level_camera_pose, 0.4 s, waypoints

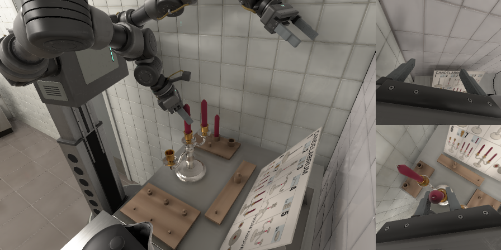R -20 379 632, 51 86 9, 18 0 -98, 36. L 316 136 626, 58 53 -62, -72 -2 -70, 110. Camera 1507, -3 54 84, 100 5 0
R495595408551586509518500402036 L579534406558553438428498430110

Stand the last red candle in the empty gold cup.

R496577409
